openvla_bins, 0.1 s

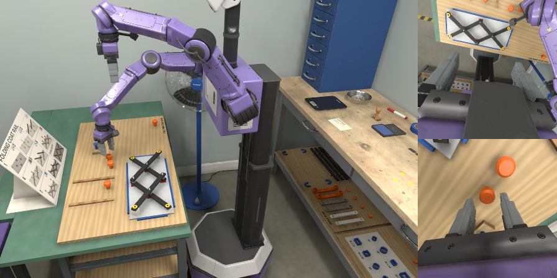R -485 55 1595, -2 84 54, -46 47 -75, 44. L -349 -242 1232, -2 84 54, -24 -53 81, 94. Base. Camera 1001, 2 -84 -54

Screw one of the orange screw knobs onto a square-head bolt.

128 132 131 128 128 128 119 128 128 128 128 128 128 255 128 128 128
